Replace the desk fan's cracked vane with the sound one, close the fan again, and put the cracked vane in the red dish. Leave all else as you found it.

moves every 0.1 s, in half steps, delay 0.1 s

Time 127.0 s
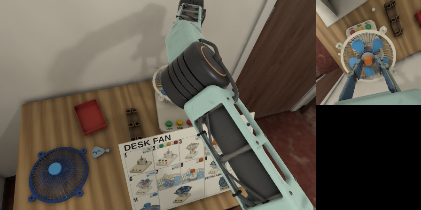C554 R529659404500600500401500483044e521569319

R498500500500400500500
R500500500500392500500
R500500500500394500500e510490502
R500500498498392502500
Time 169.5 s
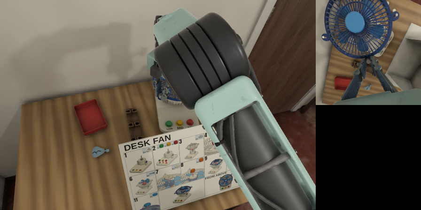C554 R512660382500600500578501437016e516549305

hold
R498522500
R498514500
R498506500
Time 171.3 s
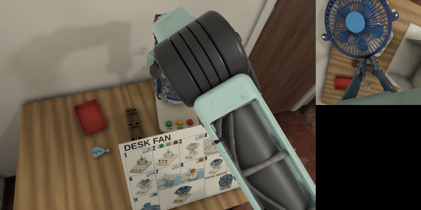C554 R511659382500600500578500437016e516548305

R498506500
R498508500
R498506500500500500512
hold
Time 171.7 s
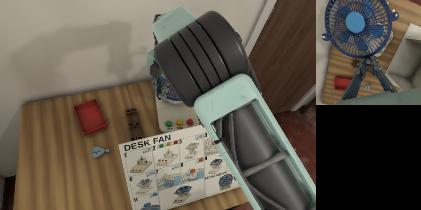C554 R511660382500600500578500437016e516548305

hold
hold
R502496500
R502480500
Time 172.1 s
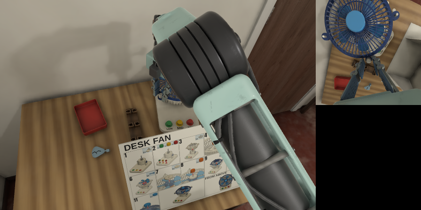C554 R511659382500600500578500437028e516548305

R500466500
R500476500
R500492500
hold
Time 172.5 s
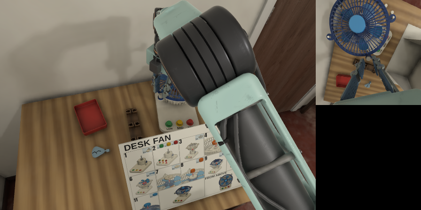C554 R511655382500600500578500437028e517546303

R500500500500500500472
hold
hold
hold
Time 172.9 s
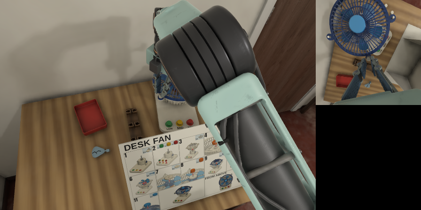C554 R511655382500600500578500437004e517546303

hold
hold
R500504500
R500516500
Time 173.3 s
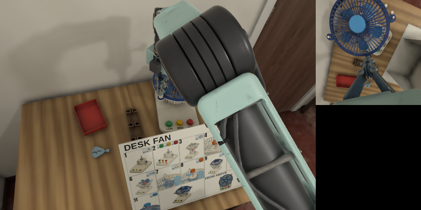C554 R511655382500600500578500437000e517546303

R500528500
R500532500
R500536500
R500538500
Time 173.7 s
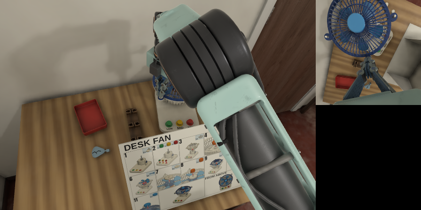C554 R511657382500600501578501437000e517547304

hold
hold
R500524500
R500512500
R500502500
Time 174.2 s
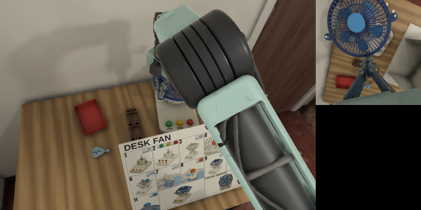C554 R511657382500600500578500437000e517547304

R500492500498500500522
R500490500
hold
hold
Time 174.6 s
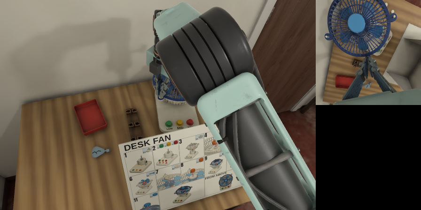C554 R511656382500600499578500437017e517546304

hold
hold
R500502500
R500514500
R500524500
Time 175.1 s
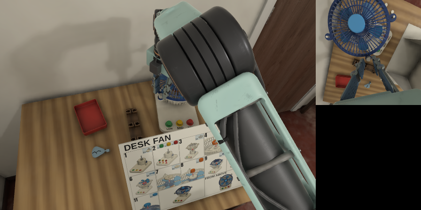C554 R511656382500600499578500437028e517547304

R500520500
hold
hold
R500500500502500500472
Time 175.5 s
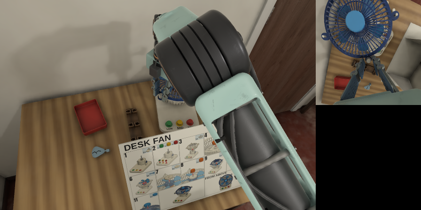C554 R511660382500600499578500437028e517548305

hold
hold
hold
R500500502
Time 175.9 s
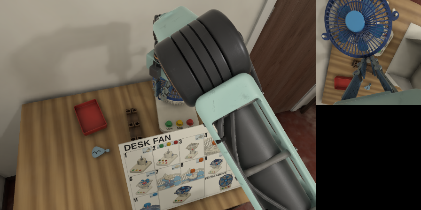C554 R511660382500600500578500437016e517548305

hold
hold
R500506502
R500512502
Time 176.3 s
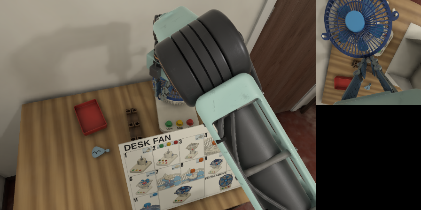C554 R511660382500600500578500437016e517548305

hold
hold
hold
R500506502
R500500502
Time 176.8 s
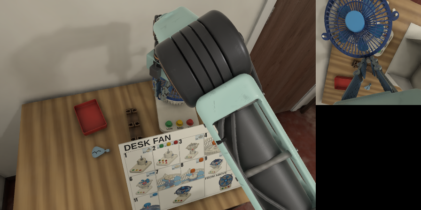C554 R511660382500600500578500437016e517548305

R500498502
hold
hold
R500500502500500500520
hold
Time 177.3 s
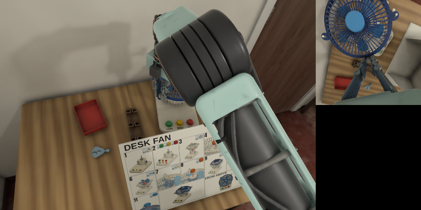C554 R511659382500600500578500437018e517548305

R500502500
hold
hold
hold
